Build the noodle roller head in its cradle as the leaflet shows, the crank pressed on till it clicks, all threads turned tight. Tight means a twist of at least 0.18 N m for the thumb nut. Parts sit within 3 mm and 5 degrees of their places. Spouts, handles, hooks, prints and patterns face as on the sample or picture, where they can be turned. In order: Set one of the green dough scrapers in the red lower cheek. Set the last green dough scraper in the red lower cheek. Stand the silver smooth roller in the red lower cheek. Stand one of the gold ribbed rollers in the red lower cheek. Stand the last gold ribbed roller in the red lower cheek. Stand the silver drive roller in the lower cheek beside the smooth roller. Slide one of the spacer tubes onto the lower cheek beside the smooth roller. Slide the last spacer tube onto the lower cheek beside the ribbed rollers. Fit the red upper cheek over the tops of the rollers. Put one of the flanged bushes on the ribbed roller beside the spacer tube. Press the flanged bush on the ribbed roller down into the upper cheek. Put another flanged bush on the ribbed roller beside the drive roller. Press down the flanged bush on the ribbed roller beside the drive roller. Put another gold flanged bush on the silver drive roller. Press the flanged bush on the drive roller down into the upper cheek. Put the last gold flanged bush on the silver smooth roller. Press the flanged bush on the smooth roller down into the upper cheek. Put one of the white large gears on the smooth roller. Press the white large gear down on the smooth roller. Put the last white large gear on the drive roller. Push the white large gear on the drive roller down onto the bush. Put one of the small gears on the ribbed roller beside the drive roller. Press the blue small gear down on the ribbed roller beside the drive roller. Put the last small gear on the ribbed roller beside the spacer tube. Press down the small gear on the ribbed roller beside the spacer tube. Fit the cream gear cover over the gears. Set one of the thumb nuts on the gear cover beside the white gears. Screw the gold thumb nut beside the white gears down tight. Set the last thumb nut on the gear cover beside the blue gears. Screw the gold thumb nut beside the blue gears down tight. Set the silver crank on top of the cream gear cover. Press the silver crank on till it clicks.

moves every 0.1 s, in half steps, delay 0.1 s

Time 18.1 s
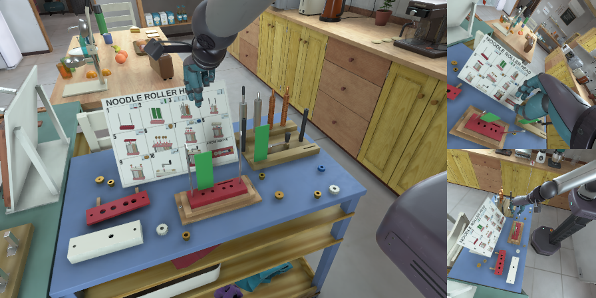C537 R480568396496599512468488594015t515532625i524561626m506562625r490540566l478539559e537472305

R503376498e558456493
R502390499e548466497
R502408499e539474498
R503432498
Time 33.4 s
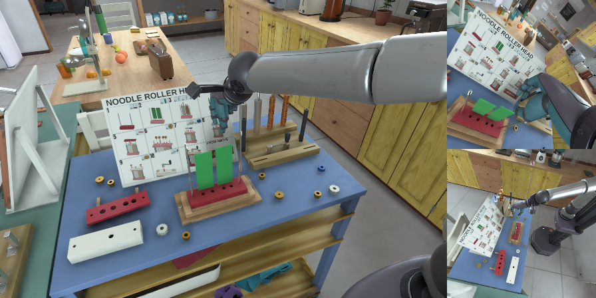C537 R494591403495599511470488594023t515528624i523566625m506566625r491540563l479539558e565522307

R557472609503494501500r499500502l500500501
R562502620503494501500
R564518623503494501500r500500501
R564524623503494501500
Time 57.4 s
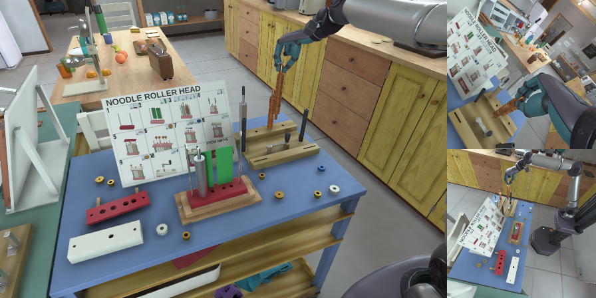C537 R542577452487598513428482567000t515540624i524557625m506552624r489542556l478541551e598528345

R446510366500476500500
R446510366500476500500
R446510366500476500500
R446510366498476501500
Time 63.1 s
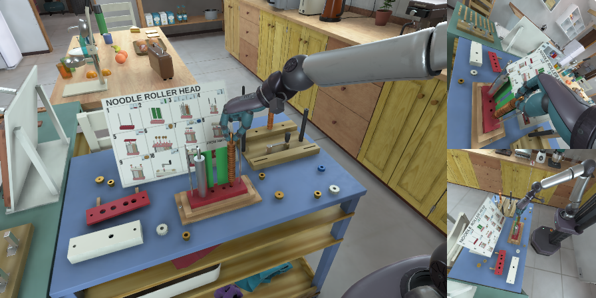C537 R502601397483598505406482528000t515540624i524557625m506553624r490543556l478541551e595522331

R503510498
R502498499
R502496499
hold
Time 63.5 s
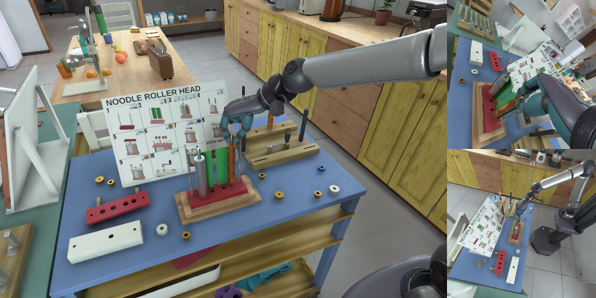C537 R502602397483598505406482528000t515540624i524557625m506553624r490543556l478541551e595522332

hold
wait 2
R503492498
R503488498
hold
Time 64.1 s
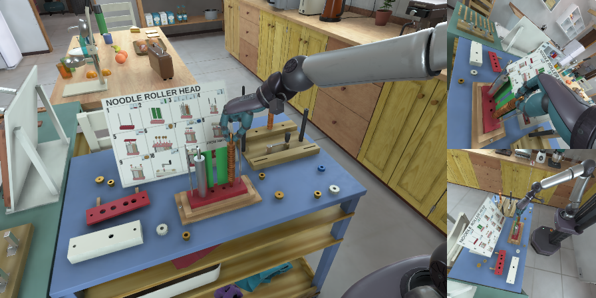C537 R502601397483598505406482528000t515540624i524557625m506553624r490543556l478541551e595522332

hold
hold
hold
hold
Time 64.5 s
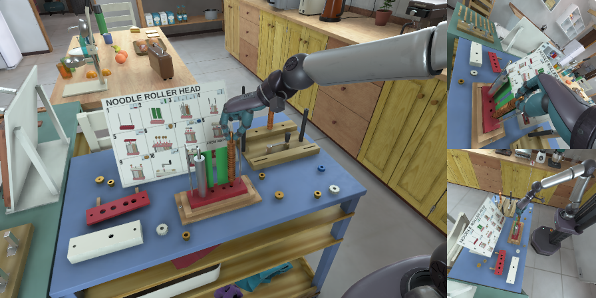C537 R502600397483598505406482528000t515540624i524557625m506553624r490543556l478541551e595522331

hold
hold
hold
hold
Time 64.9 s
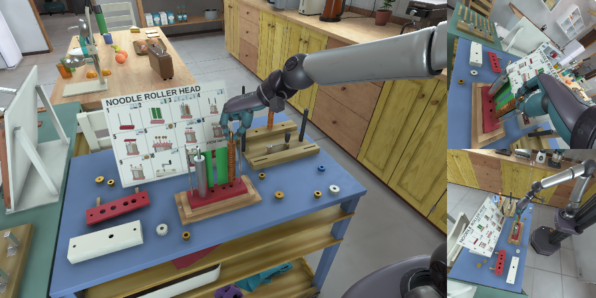C537 R502600397483598505406482528000t515540624i524557625m506553624r490543556l478541551e595522331

hold
hold
hold
R502498499
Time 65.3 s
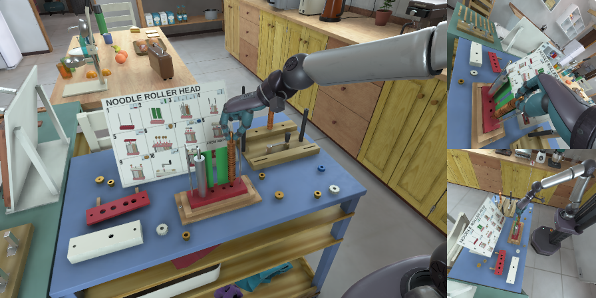C537 R502600397483598505406482528000t515540624i524557625m506553624r490543556l478541551e595522331

R501498497
hold
R501498497
R501498497
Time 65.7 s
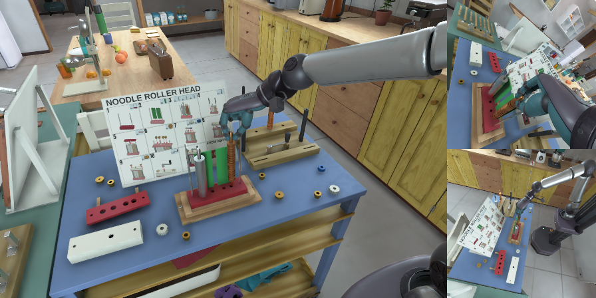C537 R502600397483598505406482528000t515540624i524557625m506553624r490543556l478541551e595522331

hold
R502500499
R502504499
R502508499
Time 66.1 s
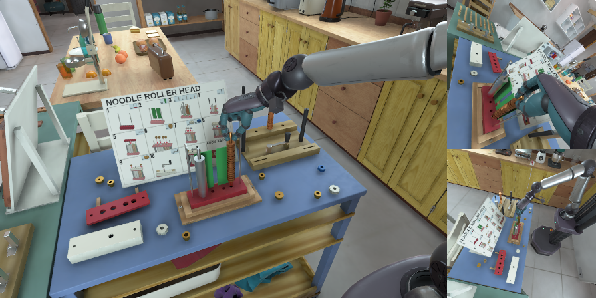C537 R502600397483598505406482528000t515540624i524557625m506553624r490543556l478541551e595522331

R502508499
R502510499
R503510498
R503510498
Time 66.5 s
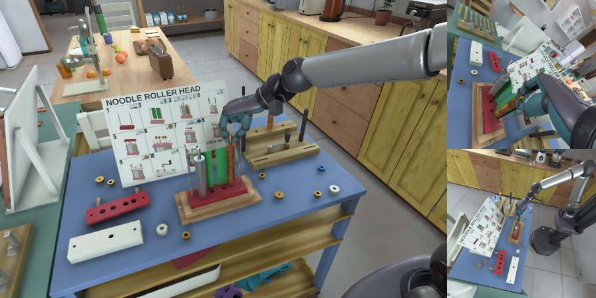C537 R502602397483598505406482528000t515540624i524557625m506553624r490543556l478541551e595522332

R502510499
R503510501
R503510501
R503510501
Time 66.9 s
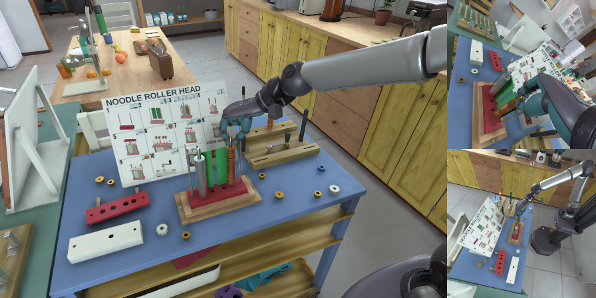C537 R502604397483598505406482528000t515540624i524557625m506553624r490543556l478541551e595523333

R503508501
R503510501
R502510499
R502508499
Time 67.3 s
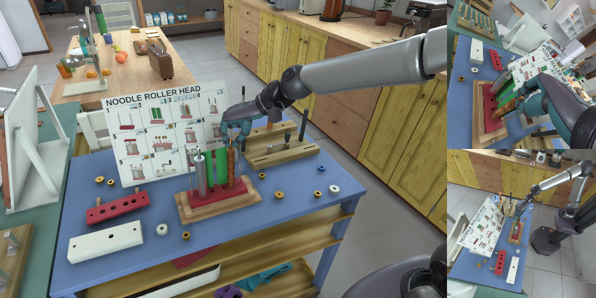C537 R502606398483598505406482528000t515540624i524557625m506553624r490543556l478541551e595523335

hold
hold
hold
Rt502504499i499496498
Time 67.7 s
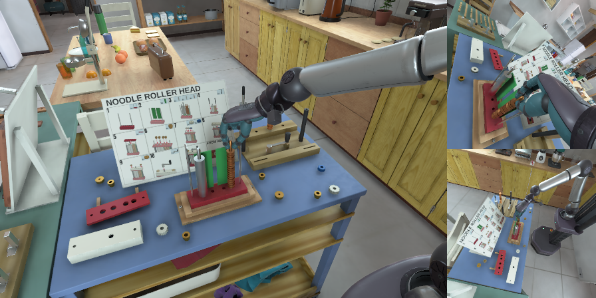C537 R502608398483598505406482528000t515540624i524557625m506553624r490543556l478541551e595523336

R503494498t500501500i500499500
R503480498t500498500i500502500m500502500
R503460498t500496500i500504500m500505500
R502432499t500490500i500508499m500512500r500499502l500499501
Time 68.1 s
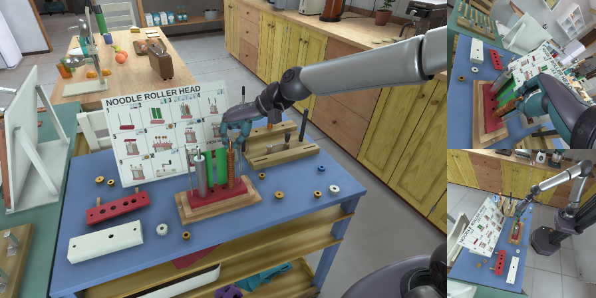C537 R502606398483598505406482528004t515538624i524559626m506554624r490543556l478541551e595523335

R502410499t500490500i499508500r500500504l501497503
R505388504t500493500i499504500r500499504l501498505
R509376511500502500500m500502501
R520380535500508500500i500499500r500497504l500500502
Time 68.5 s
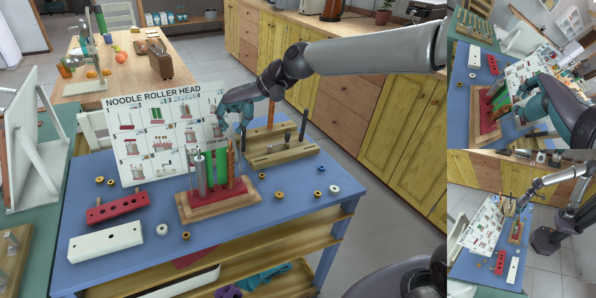C537 R502591398483598505406482528022t515529624i523567625m506565625r490542560l479539555e595521329

R535400561500514500500r500498504l500500502
R549440590500522500500r500499504
R558482608500526500500l501500502
R562512617500528500500
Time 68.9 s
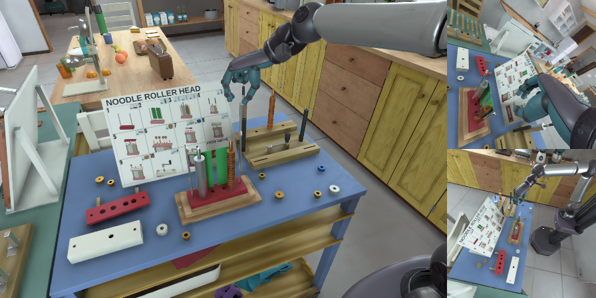C537 R507576409483598507409482536023t515528624i523566625m506566625r490540565l478539557e595521327

R564528620500528500500r500500501l500500502
R564532620500528500500
R565534618500528500500
R563536619500528500500
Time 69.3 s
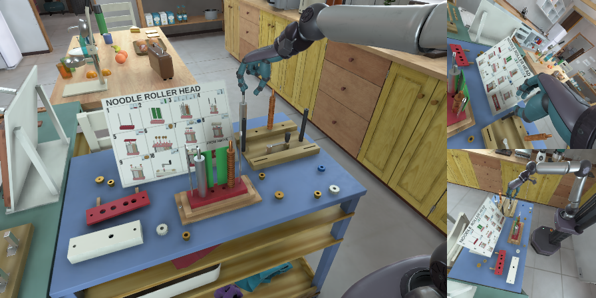C537 R517581429485598508416482551023t515528624i523566625m506566625r490540566l478539559e595524337

R562536617500528500500
R563536619502528499500
R563534619503530501500
R563534619503530501500
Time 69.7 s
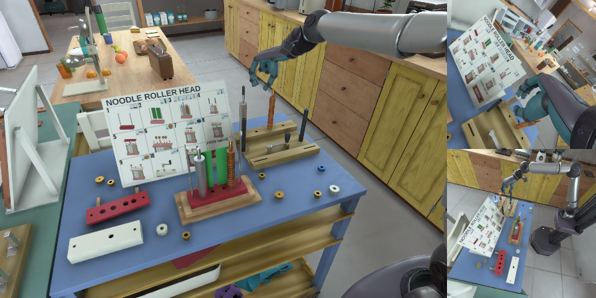C537 R527587449486599510425483563023t515528624i523566625m506566625r490540566l478539560e594530348

R562536617500528500500
R560538614500528500500
R556540607500526500500
R549544590502522499500
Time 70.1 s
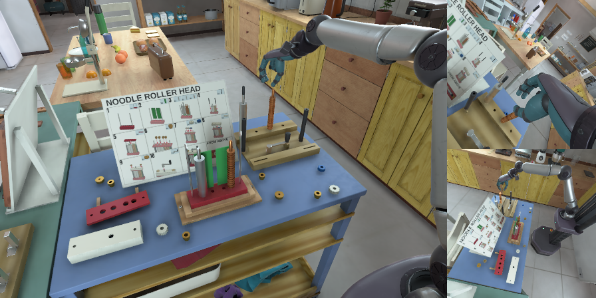C537 R537593469488599512436483575023t515528624i523566625m506566625r490540566l478539560e592538359

R539546570502518499500
R527542545
R514534525503506501500
R505520508
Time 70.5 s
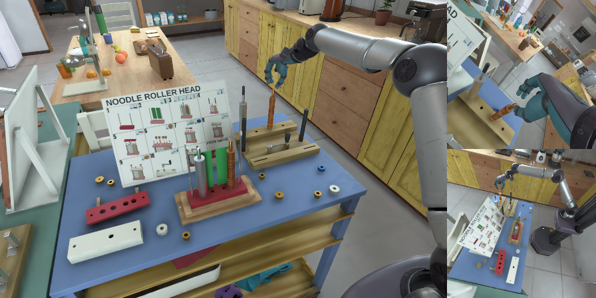C537 R543601481490599514443483581023t515528624i523566625m506566625r490540566l478539560e590547368

R503510501
hold
hold
hold
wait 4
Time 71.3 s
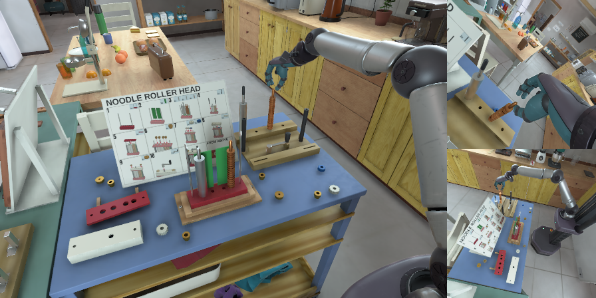C537 R543603482490598515444482581023t515528624i523566625m506566625r490540566l478539560e590548369

hold
hold
R501498497
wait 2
R499508498t500504500i500495500m500495500
R499518498
R501532497499500498500i500495500m500495500
R501536497t500503501i500495500m500495500
R501532497i500495500m500495500
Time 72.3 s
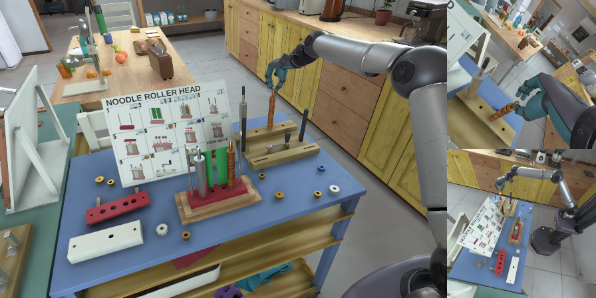C537 R543605482490598514444482581014t515532624i524561625m506561625r490540566l478539560e590549369

R501524497t500504500i500494500m500494500
R502514499t500506500i500494500m500494500
Rt500506500i500494500m500495500
Rt500503499i500498499m500499499
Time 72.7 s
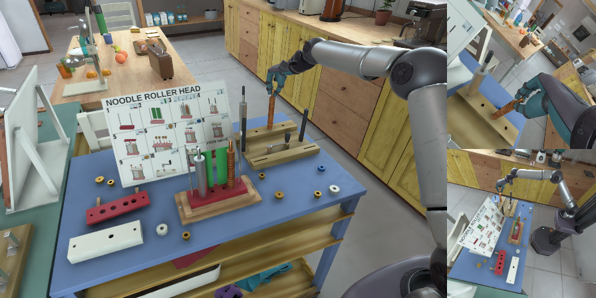C537 R543610482490599514444483581004t515535625i524554626m507554626r490540566l478539560e590549370

Rt500507497i499497498m499497497r500500499l501500499
Rt501511496i498495497m499495497r500500497l501501497
Ri499498498m500496498
Rt502509497i500500499m500497499r500500497l501500497
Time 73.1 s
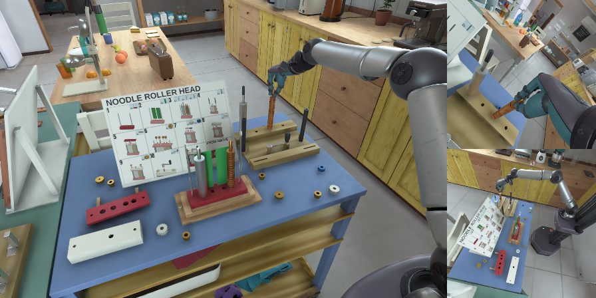C537 R543610482490599514444483581001t515536625i523551626m506553625r490540565l479539558e591550370

Rt502510497i500499499r500500497l501500498
Rt502509497i500500499l500500498
Ri500500498r500500497l500500498
Rl500501498
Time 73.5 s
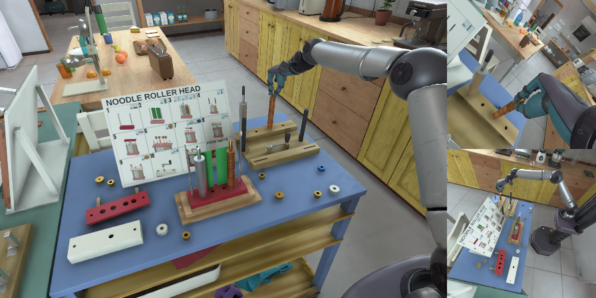C537 R543610482491599514444483581001t515536624i524551626m506553625r490540561l479540555e590550370

Ri499498498r500501497l500501498
R501496497
R501492497
R501482497t500507498m500496498r500501499l500501499
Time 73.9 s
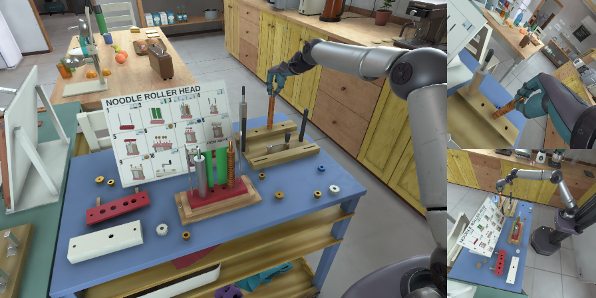C537 R543611482490599514444483581001t516537624i524553625m506553625r490541558l478540552e590550370

R502468499
R502448496t500509497i499495498r500501499l500501499
R502430496t500510497m500495497r500501499
R501408490
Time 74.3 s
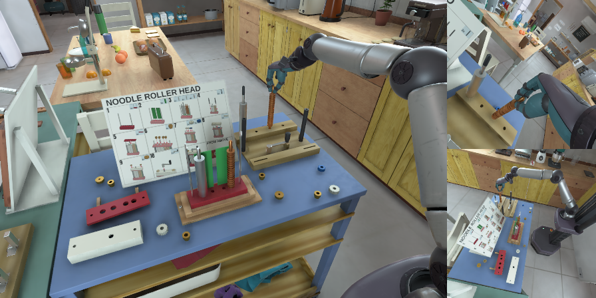C537 R543606482490599514444483581001t516538624i524553625m506553625r490542557l478542551e590549370

R501394483i498495498r499501499
R498388468500502500500t500510497
R497392452
R495406430500502500500
